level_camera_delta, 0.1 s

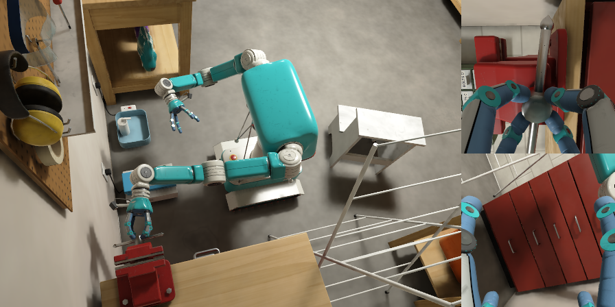R -29 1433 845, 55 19 -81, -75 -31 -58, 126, tips 0 -73 123, 72 0 123, 0 72 123, -72 0 123. L -153 1162 249, 5 1 -100, -70 71 -3, 24, tips 0 17 122, 19 0 122, 0 -20 122, -18 0 122. Camera 2096, 12 89 44, 99 -13 0

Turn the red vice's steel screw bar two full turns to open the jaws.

R500500500 L500500501498499552485t500484490i473500483m500529483r529500483
